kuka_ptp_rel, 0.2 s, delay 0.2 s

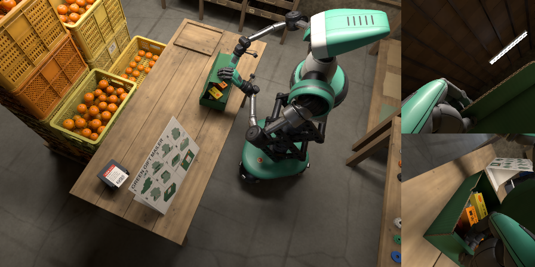R joints 56 53 -70 104 78 -45 -56, 492 -119 73, 38 -4 -92, 0 100 -5, 6, tips 15 34 124, 21 55 125, 5 56 125, -12 56 122, -27 53 110. L joints 44 34 -84 110 -76 -82 101, 504 37 241, 99 2 -17, -17 1 -99, 0, tips 15 -38 124, 23 -53 125, 4 -53 125, -12 -52 121, -27 -51 109. Torso joints 287. Base. Camera 282 1014 1409, 15 -43 -89, -94 -34 1

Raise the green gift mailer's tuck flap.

R: PTP_REL {A1 0.98, A2 0.58, A3 0.71, A4 1.28, A5 0.44, A6 -1.43, A7 0.92}
R: GRIP(11.8)
R: SET_thumb({thumb_x 0.0, thumb_y -3.1, thumb_z 0.1})
R: SET_index({index_x 0.8, index_y 3.8, index_z 0.1})
R: SET_middle({middle_x 0.5, middle_y 3.5, middle_z 0.1})
R: SET_ring({ring_x 0.4, ring_y 4.0, ring_z 0.3})
R: SET_little({little_x 0.1, little_y 3.9, little_z 0.0})
L: PTP_REL {A1 0.29, A2 0.28, A3 0.77, A4 1.08, A5 2.04, A6 0.77, A7 -1.39}
L: GRIP(4.0)
L: SET_thumb({thumb_x -0.3, thumb_y 3.6, thumb_z -0.6})
L: SET_index({index_x 0.5, index_y -2.7, index_z -0.7})
L: SET_middle({middle_x 0.4, middle_y -3.3, middle_z -0.6})
L: SET_ring({ring_x -0.1, ring_y -3.4, ring_z 0.3})
L: SET_little({little_x 0.1, little_y -2.4, little_z 0.1})
